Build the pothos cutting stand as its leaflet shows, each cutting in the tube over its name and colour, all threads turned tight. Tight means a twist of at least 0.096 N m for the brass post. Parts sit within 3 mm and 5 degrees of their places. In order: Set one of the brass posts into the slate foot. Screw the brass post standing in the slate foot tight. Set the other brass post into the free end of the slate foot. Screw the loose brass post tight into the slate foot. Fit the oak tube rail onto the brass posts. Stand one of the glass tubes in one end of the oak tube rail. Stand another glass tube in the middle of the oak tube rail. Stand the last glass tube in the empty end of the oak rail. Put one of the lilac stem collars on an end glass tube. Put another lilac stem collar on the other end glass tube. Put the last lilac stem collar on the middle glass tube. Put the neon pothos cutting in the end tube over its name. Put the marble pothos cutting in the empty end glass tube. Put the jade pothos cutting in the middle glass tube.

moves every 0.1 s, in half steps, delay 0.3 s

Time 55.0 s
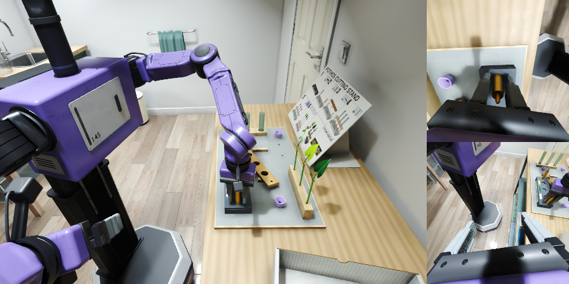C535 R441588311492566575595483525094e364569279 L511642373499600499400499506033e491558450

L500498500500372500500
L500498500500372500500
L500500500500372500500
L498502499500374500500
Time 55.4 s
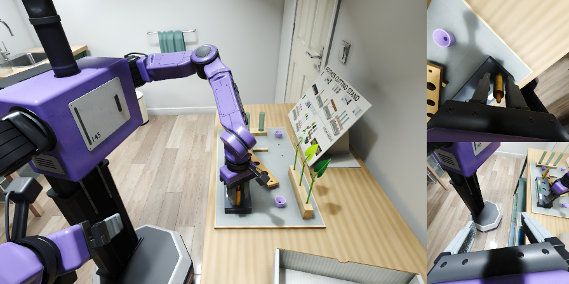C535 R441588311492566575595483525094e364569279 L511642373500600499426499433033e491559451

L500500500499374502500e501502498
L500500500499374502500
L500498500500372500500
L500500500502372501500
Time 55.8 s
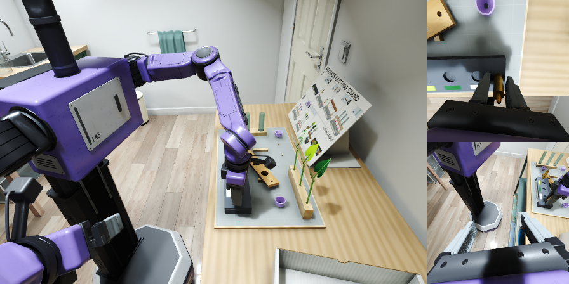C535 R441588311492566575595483525094e364569279 L511642373500600499485499401033e491560451

L500500500502396501500
L500500500499438502500
hold
L499500502
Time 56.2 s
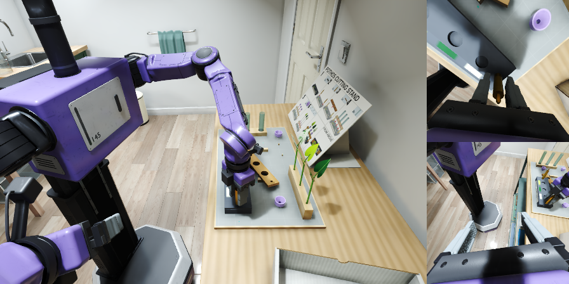C535 R441588311492566575595483525094e364569279 L511642373500600500566500425033e492561451

hold
L499500502500500500467
hold
hold
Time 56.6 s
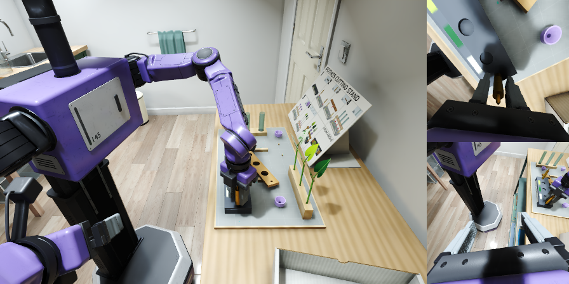C535 R441588311492566575595483525094e364569279 L510642373500600499573500432033e492561451

hold
L502500501501508498500
L502500501501544498500
L502500501501586498500
